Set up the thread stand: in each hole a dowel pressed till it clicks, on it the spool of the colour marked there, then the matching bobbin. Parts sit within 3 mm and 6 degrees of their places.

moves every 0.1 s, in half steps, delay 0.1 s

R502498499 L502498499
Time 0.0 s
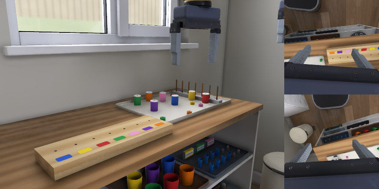C514 R623503446500600500414500449110e691410426 L532515392500600500414500449110e580415347

B502500496
B508501484
R503500500 B516503468
B523504453
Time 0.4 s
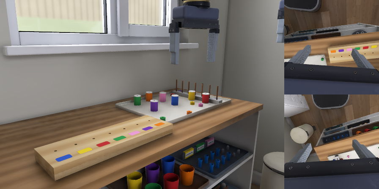C514 R625503448500600500413500451110e691410427 L531515398500600500413500451110e579415350

B529504441
B534503433
B536504429
B536504428
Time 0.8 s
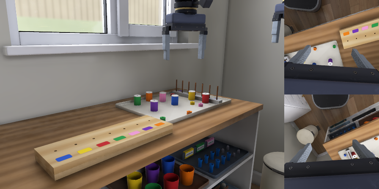C514 R632503466500600500405500467110e694410432 L532515432500600500405500467110e571415374

B535504429
L503498498 B531503437
B526503447
B519503461
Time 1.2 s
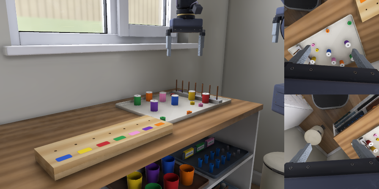C514 R645503482500600500401500487110e699410437 L540515469500600500401500487110e567415405

R502498496 B511502477
hold
hold
hold
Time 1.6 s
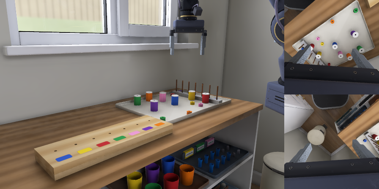C514 R649503486500600500400500492110e702410439 L544515480500600500400500492110e567415417

hold
hold
hold
hold
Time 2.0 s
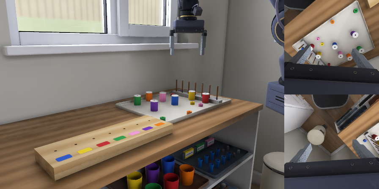C514 R649503487500600500400500492110e701410439 L543515479500600500400500492110e567415417

L519508509503498500500
L538518519507496500500
L558530533511492502500
L571536541514490502460
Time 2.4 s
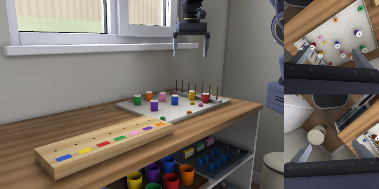C514 R649503486500600500400500492110e701410439 L548518482500600503400500490110e567415418

L580542546514490502460
L582542550514490502460
L585544550516488501500
L584544546516488501460
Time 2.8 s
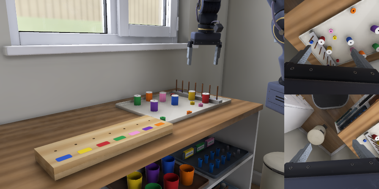C514 R649503487500600500400500492110e701410439 L565527493497599513402500482100e569416426

L579544542515490504460
L571544538512490504460
L560540529511492502460
L541534520508494501465
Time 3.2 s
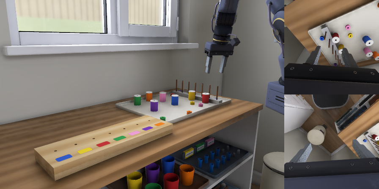C514 R649503486500600500400500492110e701410439 L580537502494597522403500475050e575419439

L524524513
L511518509503498500500
L502510506
hold
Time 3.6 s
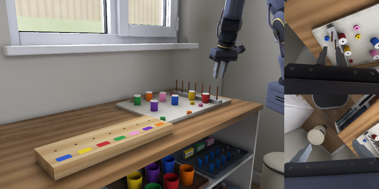C514 R649503486500600500400500492110e701410439 L585542505493597525404500473022e581421446

L500500500
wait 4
L500498497
L502496496
hold
hold
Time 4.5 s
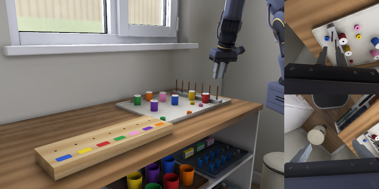C514 R649503486500600500400500492110e701410439 L585543505493597525404500473022e581421447

hold
L500538500
L498574501
L500588500
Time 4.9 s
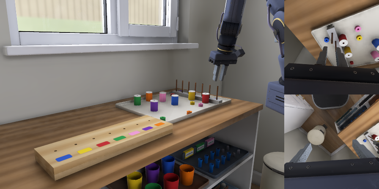C514 R649503486500600500400500492110e701410439 L584548505493597525404500473022e582422449

L500576500501500502478
L500546497
L500518497
hold
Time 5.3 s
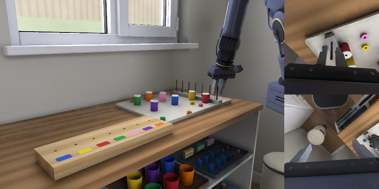C514 R650503487500600500400500492110e701410439 L584561506492597525404499473016e589431462

L500500497
hold
hold
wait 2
L502476499
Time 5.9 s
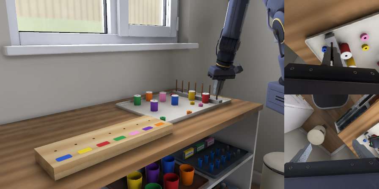C514 R649503486500600500400500492110e701410439 L584561505492596525404499473004e590431463

L500452497
L492426489502498499500
L478420476500494500500
L455430458500486500500
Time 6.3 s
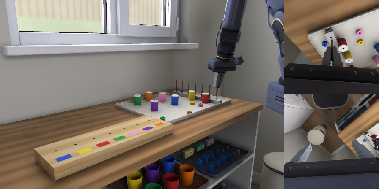C514 R649503486500600500400500492110e701410439 L583550504492596525404500472004e585426455

L434454439500480500500
L422478425500478500500
L417492422500476500500
L418500423500476500500
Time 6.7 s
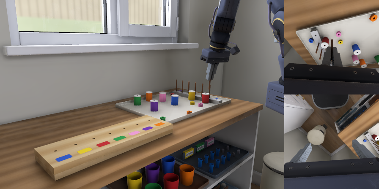C514 R649503486500600500400500492110e701410439 L569542491489596524409500459004e578418439

L420500422500476500500
L418502419500476500500
L419502420500476500500
L417502422498476501500
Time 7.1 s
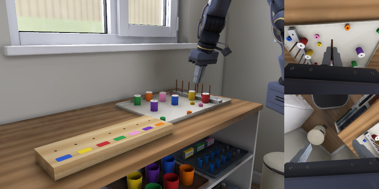C514 R649503486500600500400500492110e701410439 L552543475485596522418500443004e572416429

L418500423498476501500
L419500425500476500500
L417500422500476500500
L419500420501476502500
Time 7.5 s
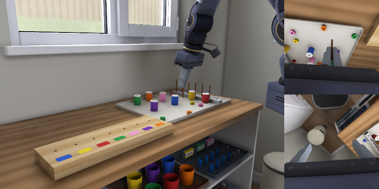C514 R649503486500600500400500492110e701410439 L532543456482597518430500428004e564416417

L419502420501476502500
L419502420500476500500
L415502418498476501500
L419500420498476501500
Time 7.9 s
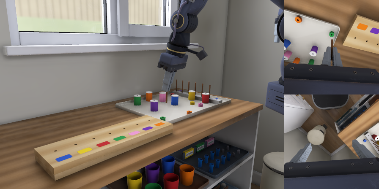C514 R649503486500600500400500492110e701410439 L517544442479596516442501418004e560418412

L420500419500476500500
L419500418500476500500
L418502419500476500500
L419502420498476501500
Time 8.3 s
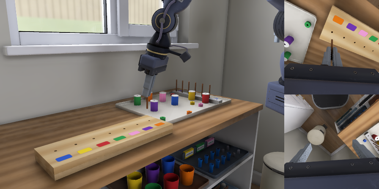C514 R649503486500600500400500492110e701410439 L499544425477597511457500410004e554421406

L420500419500476503500
L422500421501476502500
L418502419500476500500e463534472
L418502419500476500500
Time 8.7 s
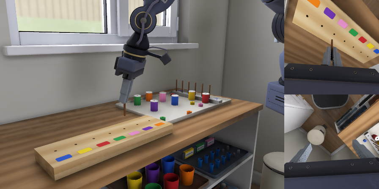C514 R649503486500600500400500492110e701410439 L482545409475596508473501404004e547426402

L422500421498476501500
L422500421500476503500
L419502420501476502500
L422504421500476500500
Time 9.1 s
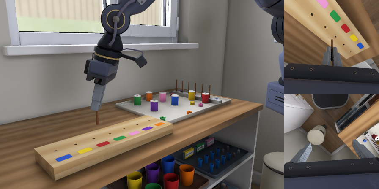C514 R649503486500600500400500492110e701410439 L465546392474596503491500400004e539435397

L428504426498478501500
L439508438500482503500
L452512446500484503500
L466514463500488500500
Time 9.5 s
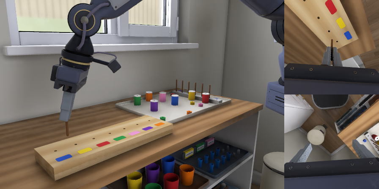C514 R649503486500600500400500492110e701410439 L451548378474596499505500400004e531447393

L477514477
L487510489500498500500
L494506495
hold
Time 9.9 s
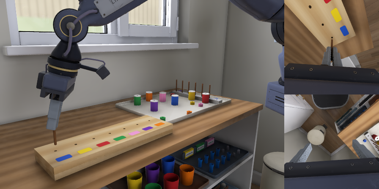C514 R649503486500600500400500492110e701410439 L446551374474597498510500400004e528454391

hold
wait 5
L503498500
hold
hold
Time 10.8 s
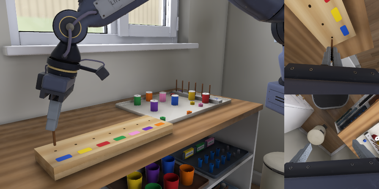C514 R649503486500600500400500492110e701410439 L446551374474597498510500400004e527455391

hold
L502508499
L502516499
L502520499
L502516499
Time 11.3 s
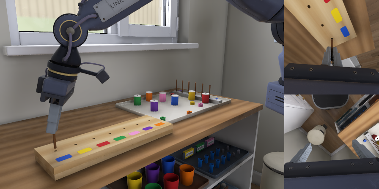C514 R649503486500600500400500492110e701410439 L446554374474597498510500400004e526456390

L502514499
L502510499
L502506499
hold
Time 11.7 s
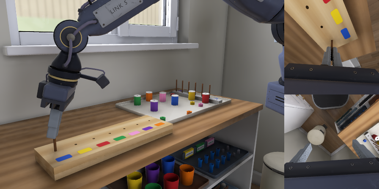C514 R649503486500600500400500492110e701410439 L446556374474597498510500400004e526458390

hold
L502510499
L502520499
L502536499
L502546499
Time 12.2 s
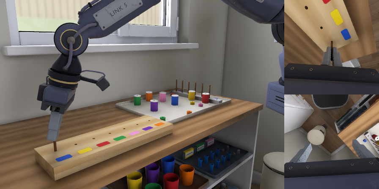C514 R650503486500600500400500492110e701410439 L446557374474597498510500400004e526459390

L502544499
L503536500500500500500
L503518500
L503500500
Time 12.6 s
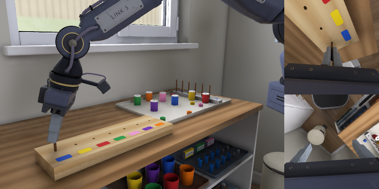C514 R650503486500600500400500492110e701410439 L446558374473596498510500400004e525460390

L503494500
hold
hold
hold
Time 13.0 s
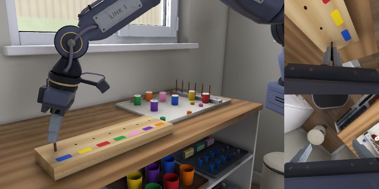C514 R649503486500600500400500492110e701410439 L446558374474596498510500400004e525459390

L502494499500500500518
hold
hold
hold
hold
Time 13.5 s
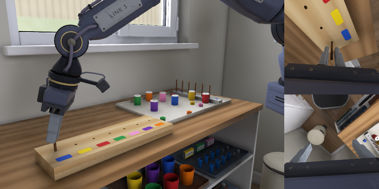C514 R649503486500600500400500492110e701410439 L446558374474596497510500400022e526459391

hold
hold
hold
L504474499
L504448499
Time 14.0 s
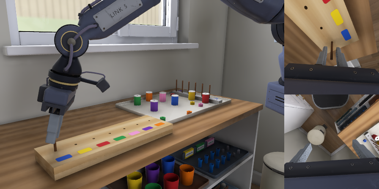C514 R649503486500600500400500492110e701410439 L446556374474597497510500400022e526458391

L508422504500502500500
L516410516500506500500
L539420541500518500500
L562444564500530500500
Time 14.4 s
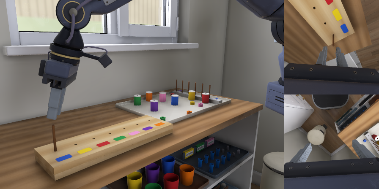C514 R649503486500600500400500492110e701410439 L448541376473596498507500400022e530449392

L576470579500536500500
L582488584500538500500
L583500586502538499500
L583502586502538499500
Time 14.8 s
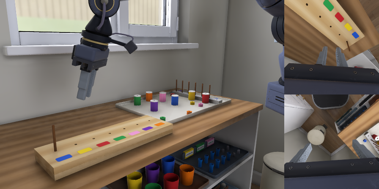C514 R649503486500600500400500492110e701410439 L466536395474596506477500403022e543431396

L582504584500538500500
L582504584500538500500
L583504586502538499500
L584502583502538499500
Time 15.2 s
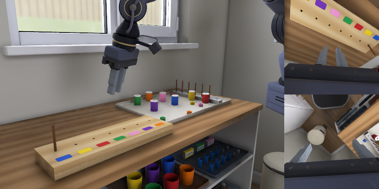C514 R649503486500600500400500492110e701410439 L481537411476596512454500411022e549426399

L582502581500538500500
L585502585500540500500
L583504586500538500500
L582504581499538498500
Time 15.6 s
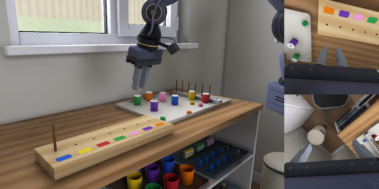C514 R649503486500600500400500492110e701410439 L498538429480596518431500427022e555421401

L585502585500538500500
L584502583502538499500
L585502585502540499500
L582504581500538500500
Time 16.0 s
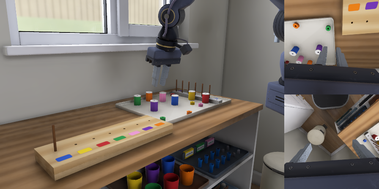C514 R649503486500600500400500492110e701410439 L517539449487596523412500453022e558419406

L584504583500538500500e493504522
L584504583500538500500e490508524
L585502582500538500500
L586502583500538500500
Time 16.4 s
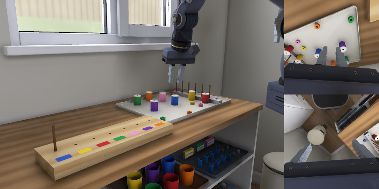C514 R649503486500600500400500492110e701410439 L532541465493597525403499475022e557419409

L586502583502538499500
L586504583502540499500
L584504580500540500500
L585504582500538500500
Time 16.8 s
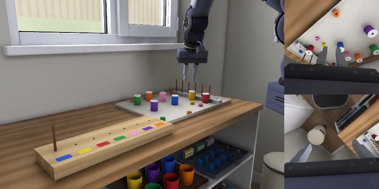C514 R649503486500600500400500492110e701410439 L549542483500597526400500503022e555422419

L585502582500538500500
L583502578500538500500
L578506572502536499500
L571510565502534499500
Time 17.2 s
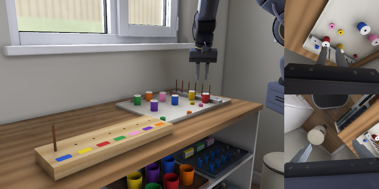C514 R649503486500600500400500492110e701410439 L566543500507597524405500530022e555427432

L558512554500528500500
L546514541500520500500
L529516526501512502500
L516514516503506500500
